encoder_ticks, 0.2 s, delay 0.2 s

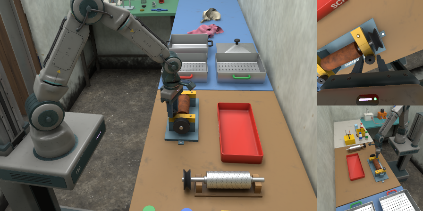R joints -42 28 -13 110 9 42 41, 465 247 955, 1 0 -100, -29 -96 0, 39. Torso joints 544. Camera 646 -730 1647, -20 81 -55, 98 20 -5
1574,2369,1903,3304,2146,2522,2510,39,544

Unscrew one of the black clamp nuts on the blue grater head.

1462,2388,1761,3302,2247,2538,3013,39,544
